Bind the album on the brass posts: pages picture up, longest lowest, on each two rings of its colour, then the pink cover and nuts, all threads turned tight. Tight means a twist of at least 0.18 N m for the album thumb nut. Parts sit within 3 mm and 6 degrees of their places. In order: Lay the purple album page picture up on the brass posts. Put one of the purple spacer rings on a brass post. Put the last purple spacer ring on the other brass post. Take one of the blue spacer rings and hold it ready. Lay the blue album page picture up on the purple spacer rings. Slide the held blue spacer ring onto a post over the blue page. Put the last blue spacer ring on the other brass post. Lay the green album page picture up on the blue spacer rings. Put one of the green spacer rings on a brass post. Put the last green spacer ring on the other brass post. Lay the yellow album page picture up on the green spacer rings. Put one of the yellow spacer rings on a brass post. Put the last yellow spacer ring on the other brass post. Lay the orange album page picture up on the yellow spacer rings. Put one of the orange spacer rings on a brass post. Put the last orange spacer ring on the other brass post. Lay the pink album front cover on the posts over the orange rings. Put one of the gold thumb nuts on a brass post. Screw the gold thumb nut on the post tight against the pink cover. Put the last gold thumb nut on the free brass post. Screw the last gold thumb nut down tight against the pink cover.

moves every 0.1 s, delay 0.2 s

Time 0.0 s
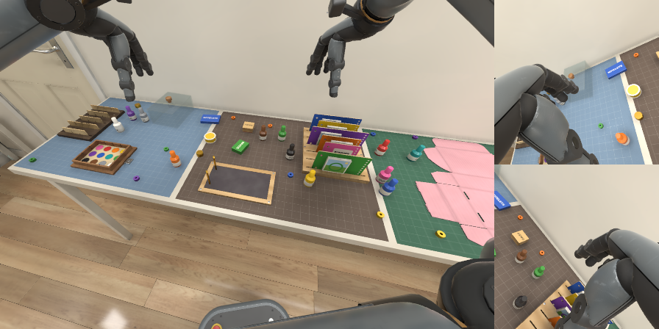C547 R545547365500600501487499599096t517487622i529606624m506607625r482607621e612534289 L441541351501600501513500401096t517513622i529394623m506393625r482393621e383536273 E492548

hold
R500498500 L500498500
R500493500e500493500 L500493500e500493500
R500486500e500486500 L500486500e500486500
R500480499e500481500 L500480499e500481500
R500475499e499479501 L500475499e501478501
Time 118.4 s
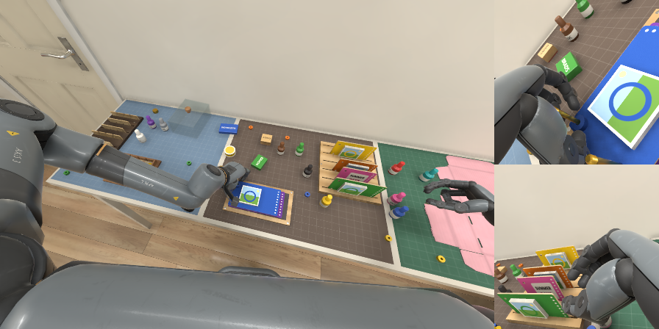C555 R629618307421554528529493595021t516528624i525566624m506566625r487540567e599597205 L490650335498600507445505417015t517475607i526432609m506456575r487460567e402553305 E504556

L528482497499497500500e522492516
L546497495499496500500e541510525
L556505494499496500500e550518526
L557507493498496500500e554518522
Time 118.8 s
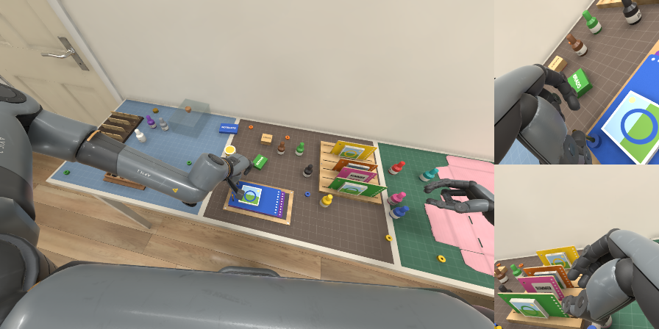C555 R629618307421554528529493595021t516528624i525566624m506566625r487540567e600597206 L494639335499600507446505416015t517475607i526432609m506456575r487460567e405546308 E504556

L557505493498496500500e553519516
L557505493499496499500e554518511
L556505493499496499500e554517506
L557505493499495499500e554517501
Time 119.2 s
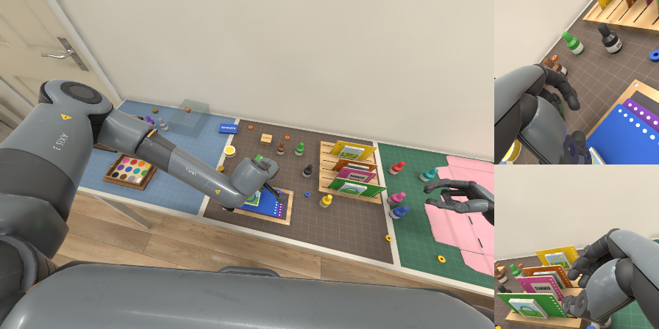C555 R629618307421554528529493595021t516528624i525566624m506566625r487540567e599597205 L520641332498600504452502412015t517475607i526432609m506456575r487460567e427554317 E504556

L555505493498496499500e552518496
L551507493499496499500e547517492
L534513495e534513492
L517516498500499499500
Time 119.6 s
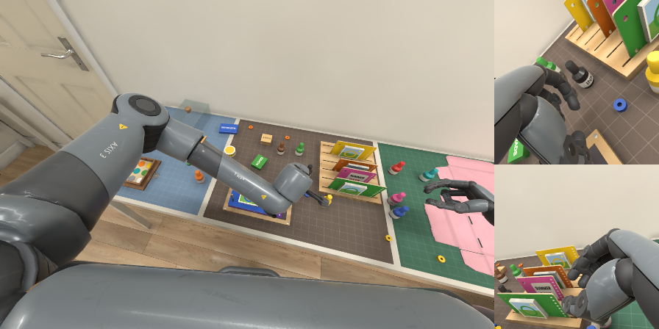C555 R629618307421554528529493595021t516528624i525566624m506566625r487540567e599597205 L542643329499600501457501410015t517475607i526432609m506456575r487460567e450562318 E504556

L505511500
L500504500
hold
hold
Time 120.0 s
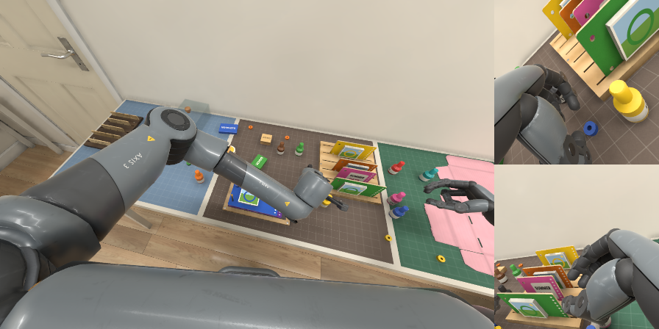C555 R629618307421554528529493595021t516528624i525566624m506566625r487540567e599597205 L555649327500600500460500408015t517475607i526432609m506456575r487460567e460566315 E504556

L499507500
L499515501
L499517500
L500515500
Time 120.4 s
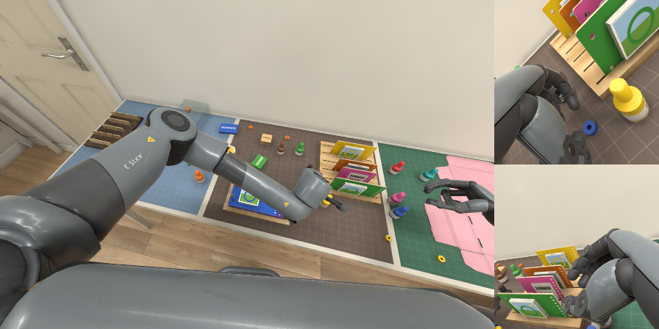C555 R629618307421554528529493595021t516528624i525566624m506566625r487540567e599597205 L555649327500600500460500408015t517475607i526432609m506456575r487460567e460567315 E504556

L500513500
L500509500
L500505500
hold
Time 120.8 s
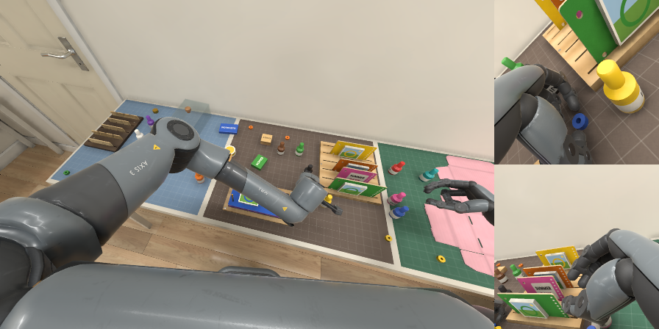C555 R629618307421554528529493595021t516528624i525566624m506566625r487540567e600597205 L555656328500600500460500408015t517475607i526432609m506456575r487460567e461571313 E504556

hold
Lt500496501i499504501
hold
Li499504500
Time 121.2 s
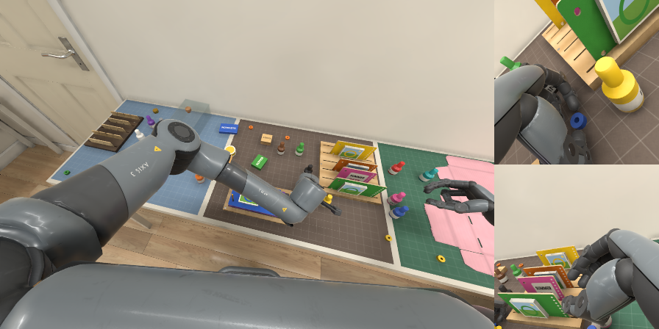C555 R629618307421554528529493595021t516528624i525566624m506566625r487540567e600597206 L555657328501600500460501408015t517475607i526432608m506456575r487460567e462572313 E504556

Lt500497500i499505500
hold
Li499504500
Lt500498500i499504500
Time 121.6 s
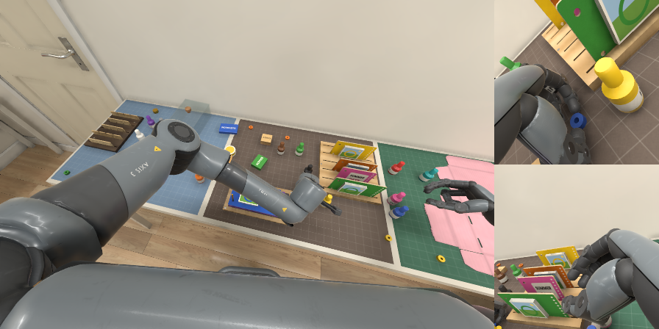C555 R629618307421554528529493595021t516528624i525566624m506566625r487540567e600597206 L555657328501600500460501408008t517472607i525438608m506456575r487460567e461572313 E504556

Lt501501500i500501500
Lt501499499i500502499m500500498r500500498
Lt501498499m500500497r500500497
R500500500 Lt501497500i500502500m500500497r500500497
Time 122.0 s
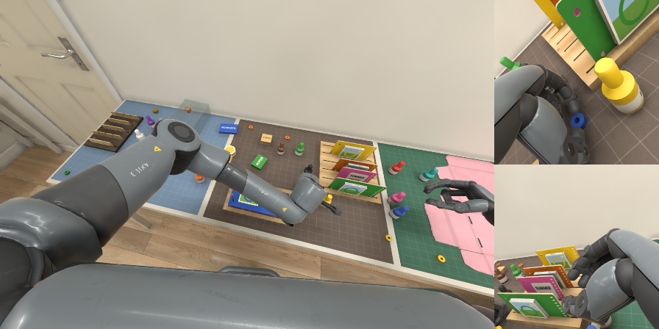C555 R629618307421554528529493595021t516528624i525566624m506566625r487540567e600597206 L555657328501600500460501408007t517471607i525440608m506456575r487460567e461572313 E504556

Lm500500497r500500497
Lt500498500i500503500m500500497r500500497
hold
Lt500497500m500500497r500500497
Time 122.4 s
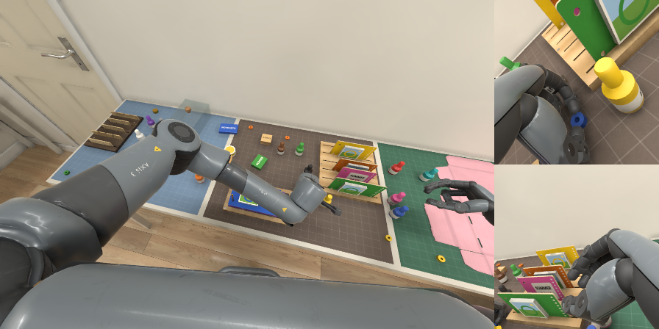C555 R629618307421554528529493595021t516528624i525566624m506566625r487540567e600597205 L555657328501600500460501408006t517470607i525440608m506456571r487460563e461572313 E504556

L499500499
L499495499i500503499m500500497r500499498
L494488499500499501500e495490505
L485481499500496500500t501496499i500504499r500499499e488486508
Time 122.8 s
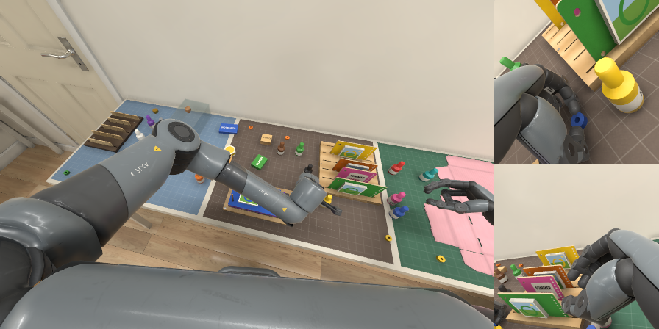C555 R629618307421554528529493595021t516528624i525566624m506566625r487540567e599597205 L555657328500600500460500408005t517470607i525440609m506456567r487460559e461572313 E504556

L472474499500492500500
L459468498500488500500
L450466497500485500500e460483508
L447468496499484500500e459482505
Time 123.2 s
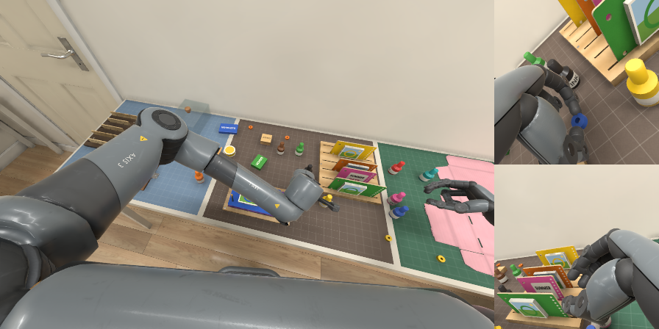C555 R629618307421554528529493595021t516528624i525566624m506566625r487540567e599597205 L548650327500600500466500406005t517470607i525441609m506456566r487459558e455567316 E504556

L444471494499484501500t501496499i500504498r500499500e457485501
L442475493500483501500e456488497
L441481492500482501500e456489494
L440487491500482501500e456492490
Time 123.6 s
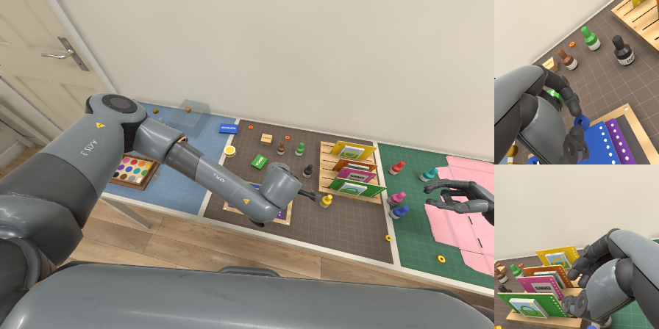C555 R629618307421554528529493595021t516528624i525566624m506566625r487540567e599597205 L523635325501600500491500400004t517469608i525441609m506456566r487458558e437560318 E504556

L439493490500482501500e455494486
L439498489499482501500e457495482
L451505490499486501500
L470515493500491501500
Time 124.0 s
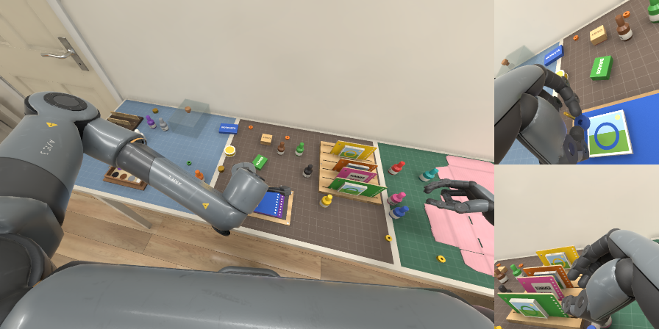C555 R629618307421554528529493595021t516528624i525566624m506566625r487540567e599597205 L497630321501600500517500401004t517469608i525442609m506456566r487458558e418557314 E504556

L485516497500495501500
L495509500
hold
hold
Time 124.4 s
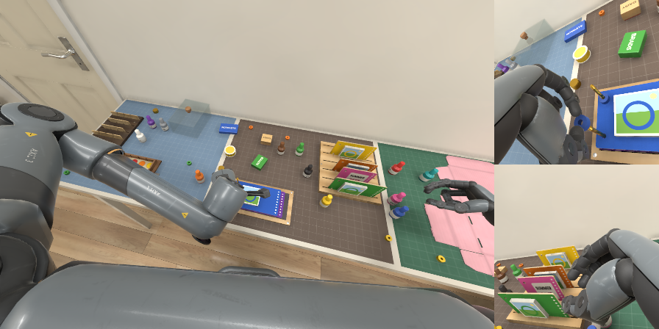C555 R629618307421554528529493595021t516528624i525566624m506566625r487540567e600597205 L486635319500600500528500404004t517469608i525442609m506456566r487458558e408558308 E504556

hold
L500501500496500501500
L500502500493500502500
L500504501493500501500
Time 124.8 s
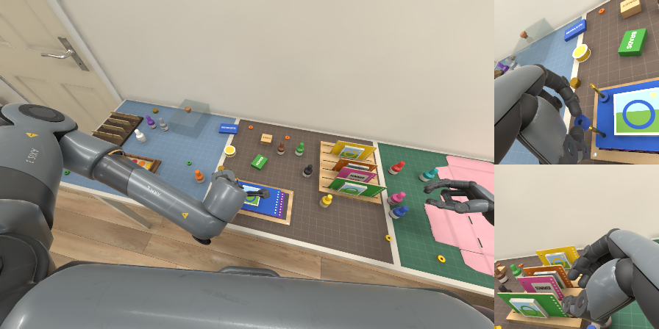C555 R629618307421554528529493595021t516528624i525566624m506566625r487540567e600597205 L486635319500600499528499404004t517469608i525442609m506456566r487458558e408558308 E504556

L500505501495500500500
L499506500
L500508499
L500514499
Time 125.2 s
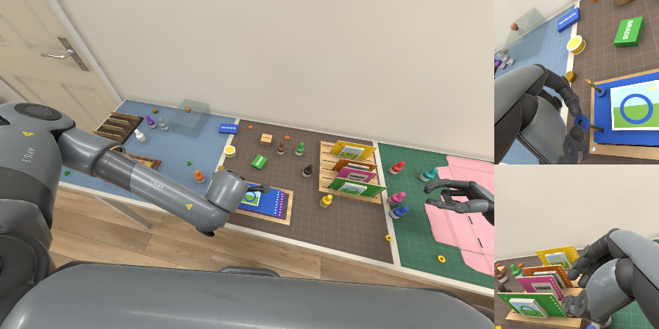C555 R629618307421554528529493595021t516528624i525566624m506566625r487540567e599597205 L485637319499600491529491405004t517469608i525442609m506456566r487458558e407558308 E504556

L500519500e505508501
L500523500e506509501
L500523500
L500518499
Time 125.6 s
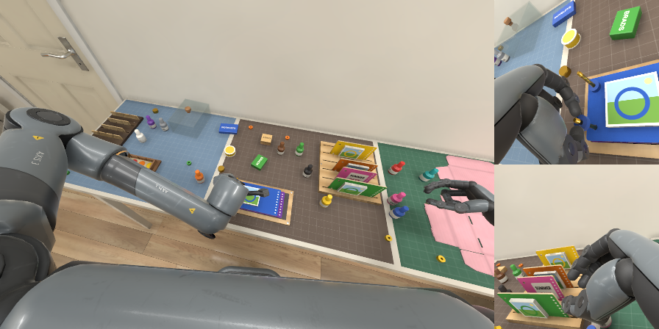C555 R629618307421554528529493595021t516528624i525566624m506566625r487540567e599597205 L485643319499600491529491405004t517469608i525442609m506456566r487458558e409560308 E504556

L500512500t501497498i500503499
L500506500t500499500i500501500
Lt500501500i500499500
Lt500502500
